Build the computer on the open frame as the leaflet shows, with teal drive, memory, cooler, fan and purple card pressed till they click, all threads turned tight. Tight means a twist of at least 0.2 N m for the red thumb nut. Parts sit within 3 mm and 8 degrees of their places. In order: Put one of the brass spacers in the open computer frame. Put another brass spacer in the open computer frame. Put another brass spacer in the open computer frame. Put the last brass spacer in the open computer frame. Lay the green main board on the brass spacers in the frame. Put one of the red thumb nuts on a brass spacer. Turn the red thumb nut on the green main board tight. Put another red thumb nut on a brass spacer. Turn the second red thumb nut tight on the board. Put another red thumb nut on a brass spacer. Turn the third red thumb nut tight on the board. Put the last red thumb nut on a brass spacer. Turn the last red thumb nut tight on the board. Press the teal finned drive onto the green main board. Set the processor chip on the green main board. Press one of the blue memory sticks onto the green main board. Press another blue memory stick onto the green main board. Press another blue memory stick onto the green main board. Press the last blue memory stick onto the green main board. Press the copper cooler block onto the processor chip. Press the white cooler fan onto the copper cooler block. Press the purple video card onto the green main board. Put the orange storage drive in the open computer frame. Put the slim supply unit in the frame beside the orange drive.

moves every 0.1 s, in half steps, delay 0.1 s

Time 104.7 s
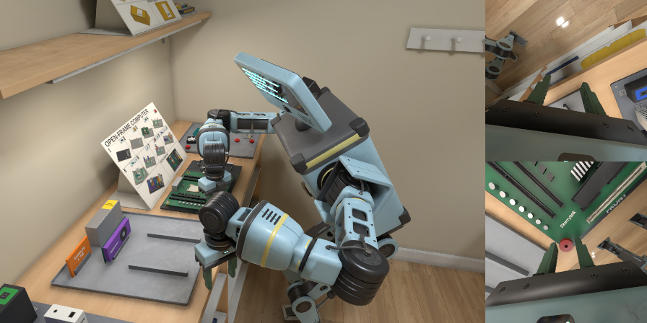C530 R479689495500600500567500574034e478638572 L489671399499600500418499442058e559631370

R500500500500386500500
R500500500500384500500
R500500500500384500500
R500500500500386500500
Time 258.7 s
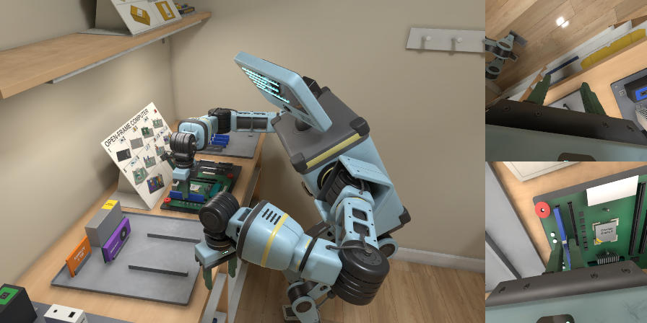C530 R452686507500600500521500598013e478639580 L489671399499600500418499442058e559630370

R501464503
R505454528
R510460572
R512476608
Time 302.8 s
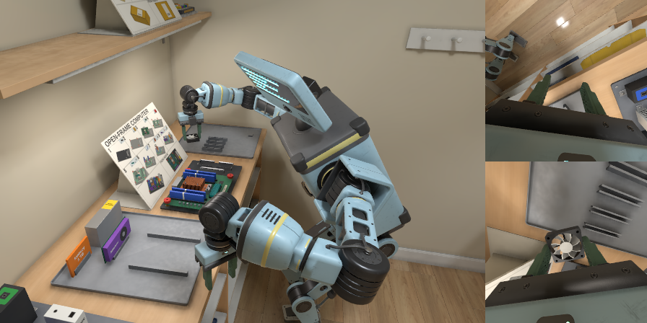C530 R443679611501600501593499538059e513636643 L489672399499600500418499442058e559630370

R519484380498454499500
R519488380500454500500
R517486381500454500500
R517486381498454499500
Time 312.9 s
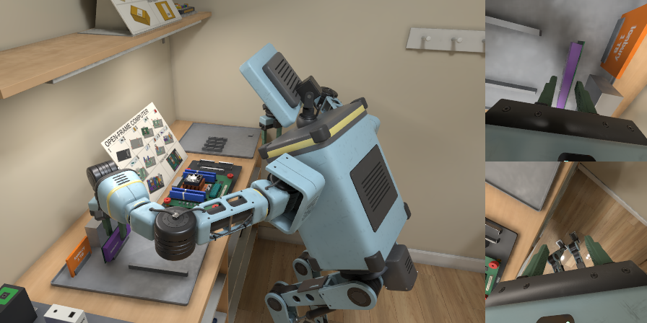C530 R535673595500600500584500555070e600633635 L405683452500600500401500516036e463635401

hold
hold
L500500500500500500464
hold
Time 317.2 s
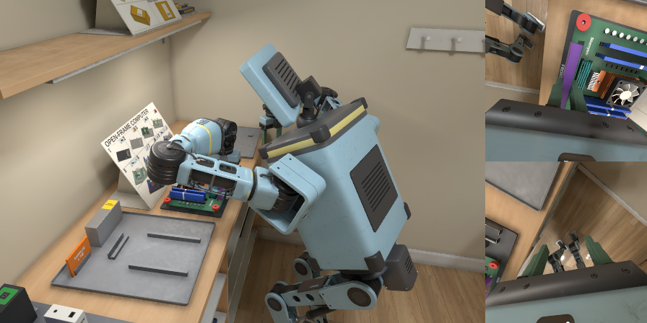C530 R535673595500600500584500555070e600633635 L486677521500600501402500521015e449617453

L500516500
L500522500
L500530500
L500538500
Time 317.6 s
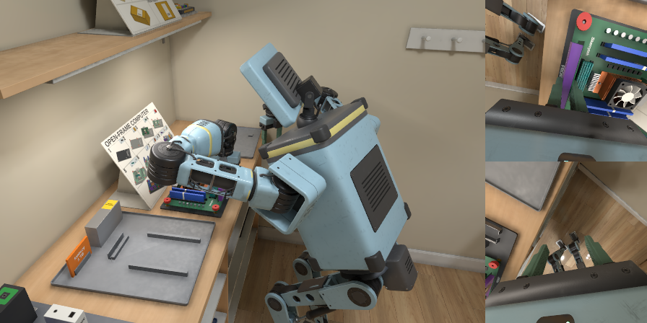C530 R535672595500600500584500555070e600633635 L486678521500600500402500521015e449618453

L500540500
hold
hold
L500524500
L500510500
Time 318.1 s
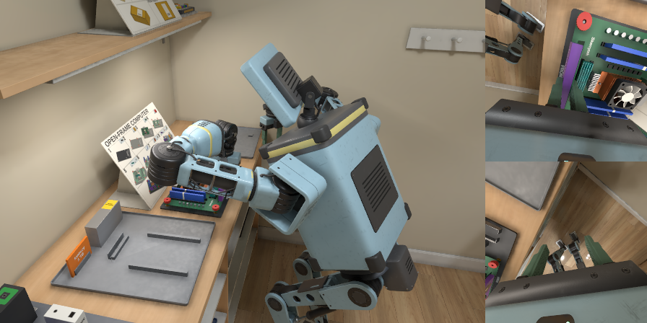C530 R535673595500600500584500555070e600633635 L486679521499600501402499520015e449619453

L500502500e501496498
L500498500e502490497
L500496500e501496498
Le500502500
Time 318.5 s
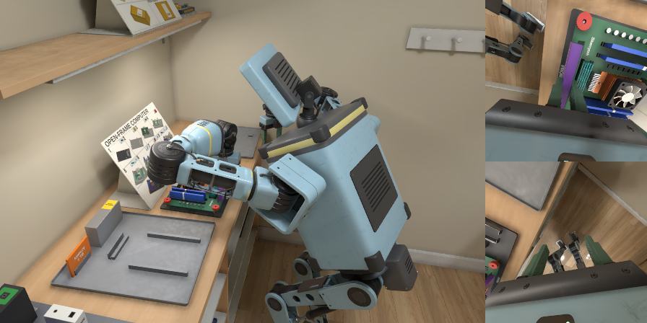C530 R535673595500600500584500555070e600633635 L486679521500600500402500520015e449618453

hold
hold
L500496500501500498511
hold
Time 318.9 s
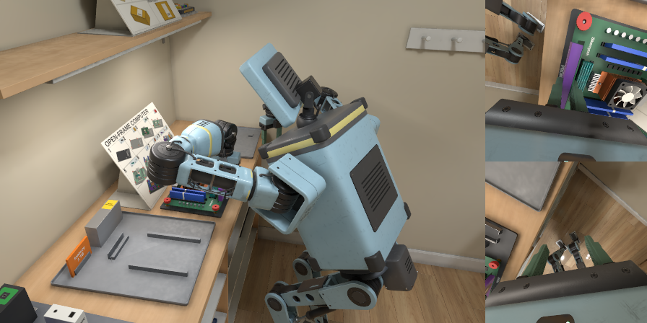C530 R535673595500600500584500555070e600633635 L486679521500600501402500520016e449618453

hold
hold
L500488500
L500464500
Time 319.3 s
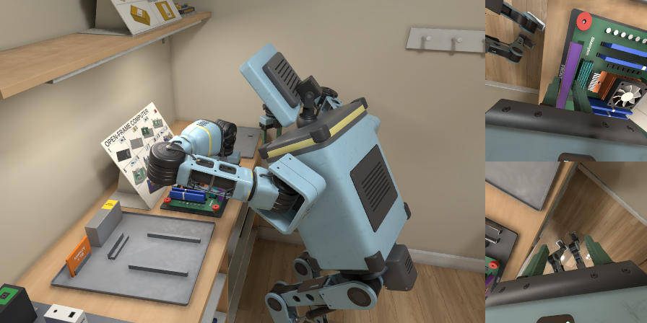C530 R535673595500600500584500555070e600633635 L486678521500600501402500520026e449618453

L483448486
L455446461e509484436
L428460436
L411482422
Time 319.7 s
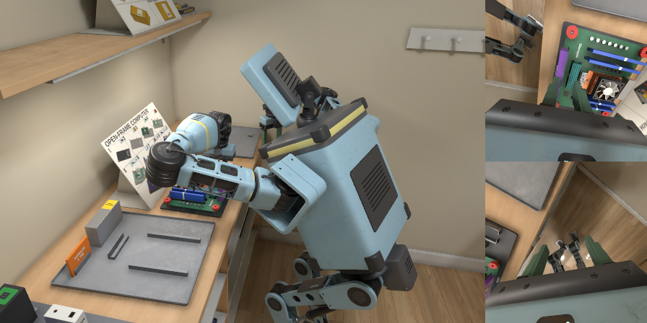C530 R535673595500600500584500555070e600633635 L480667516500600501402500520026e450615446

L403498415
L400504413497498501500e522534400
L401504414e527528412
L401504414499498502500e529528424
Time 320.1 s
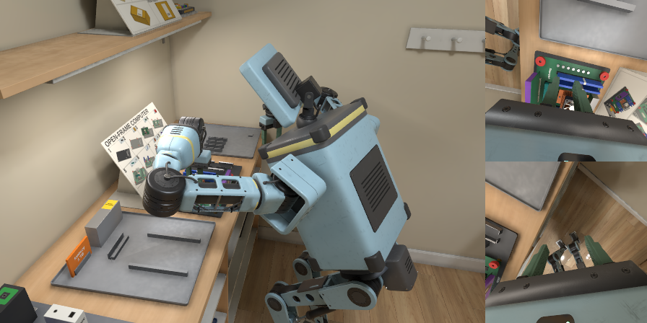C530 R535672595500600500584500555070e600633635 L459666498501600501402500520026e453621423

L401506414e528532433
L401506414e528528442
L400506413499498502500e525520456
L400504413
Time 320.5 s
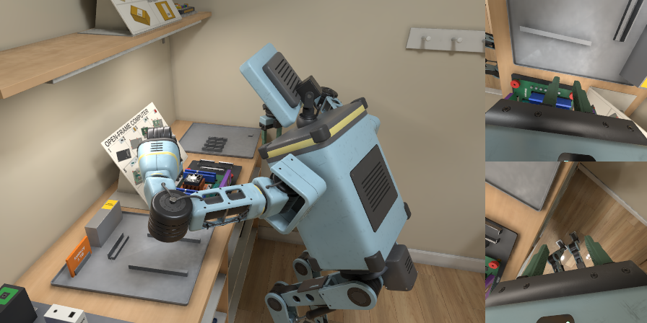C530 R535673595500600500584500555070e600633635 L437667480500600501402500519026e459628408

L401504414499498502500
L400504416
L399504415499498502500
L399504415
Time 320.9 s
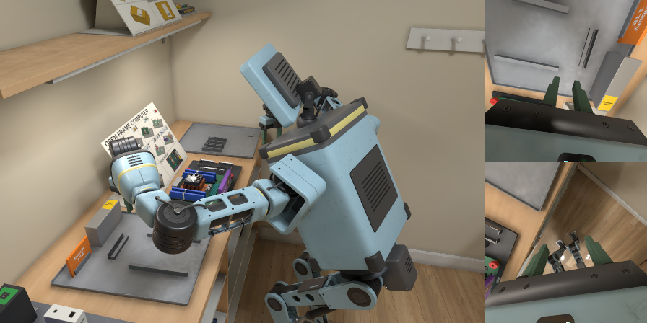C530 R535673595500600500584500555070e600633635 L413668459500600501402500517026e463632402

L399504415499498502500e488492516
L399504418e483484527
L404508423
L413518430
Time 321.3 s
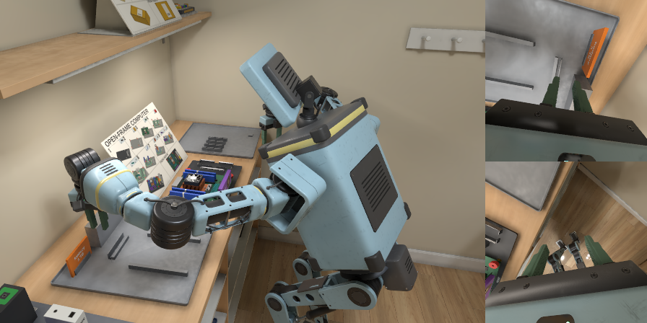C530 R535673595500600500584500555070e600633635 L394669443500600501401500516026e461630405

L434526449
L462530474
L483524490
L494512499499498502500
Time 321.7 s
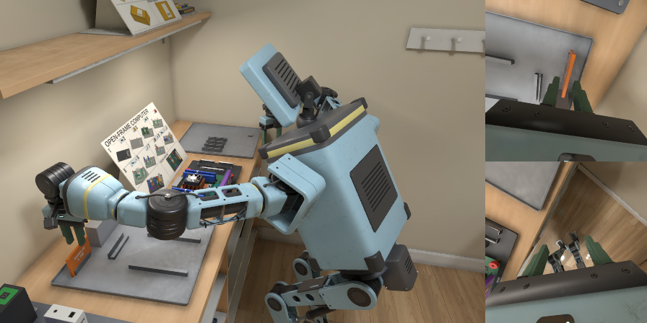C530 R535673595500600500584500555070e600633635 L383675434500600501401500516026e457630413

hold
hold
hold
hold
L498514499
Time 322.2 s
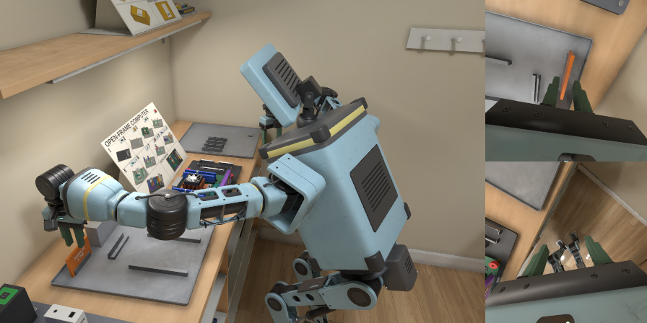C530 R535673595500600500584500555070e600633635 L382676434499600501401499516026e456631413

L498528499
L500536500498500499500
L500532500
L500522500
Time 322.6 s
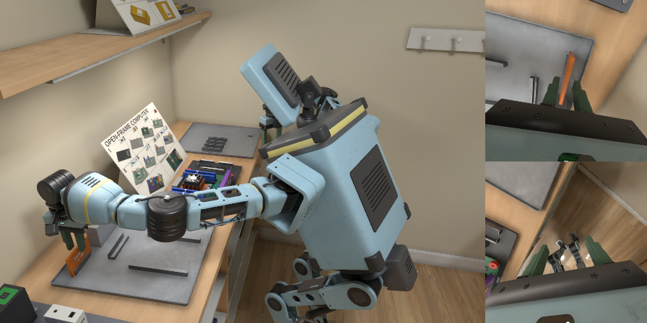C530 R535673595500600500584500555070e600633635 L382681434500600500401500516026e456633413

L500512500
hold
hold
L500500500500500500474
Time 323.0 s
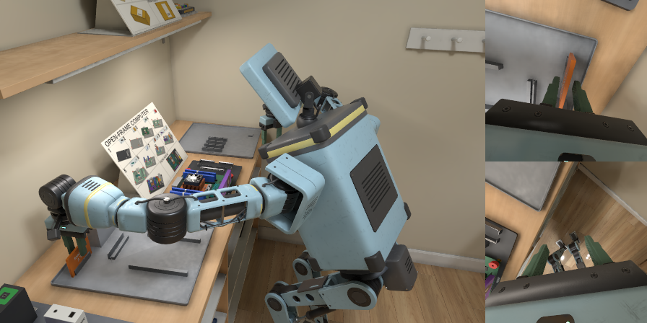C530 R535673595500600500584500555070e600633635 L382684434500600500401500516026e456633412

hold
hold
hold
hold
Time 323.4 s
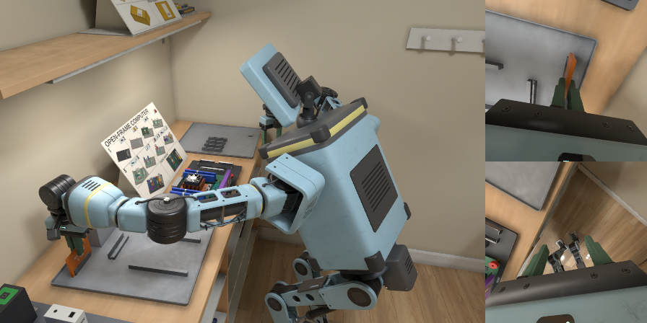C530 R535673595500600500584500555070e600633635 L382684434500600500401500516006e456633412

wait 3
L500476500
L499448502
L499416502
L503400506499502502500
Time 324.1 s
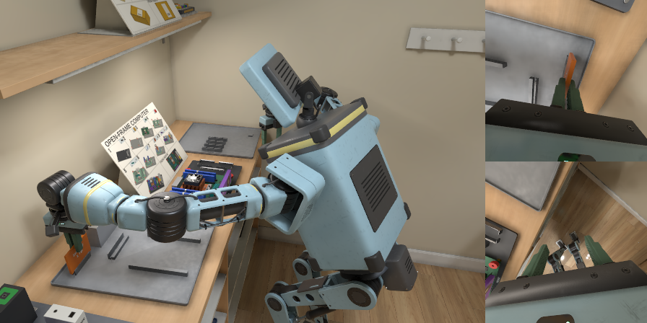C530 R535673595500600500584500555070e600633635 L382678434500600500401500515006e456632413

L522408535500510500500
L542432565500516500500
L556464589500524500500e511490485
L563488600500528500500e506494490
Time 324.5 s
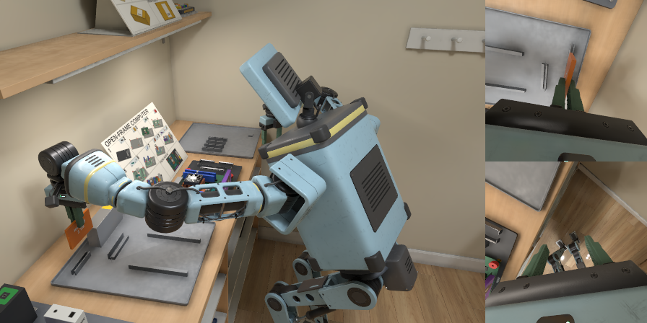C530 R535673595500600500584500555070e600633635 L388659443499600500403499524006e457625413

L567502605501532498500e501498498
L568504607501534498500e494496510
L568504607501538498500
L568504607501540498500
